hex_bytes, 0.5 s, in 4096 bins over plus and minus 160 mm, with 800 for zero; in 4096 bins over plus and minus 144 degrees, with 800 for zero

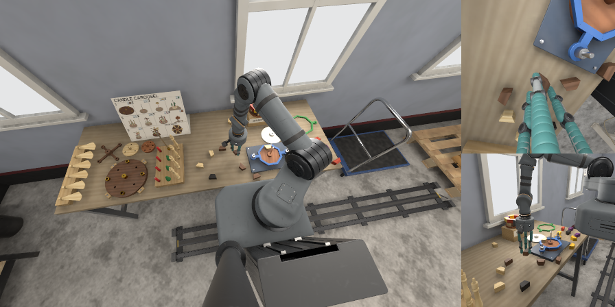R 39 869 477, 0 100 1, 97 0 -24, 38. Base. Camera 942, 0 89 46, 100 0 0

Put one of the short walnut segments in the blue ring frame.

972C4A6118047FE6BEC6F800800800
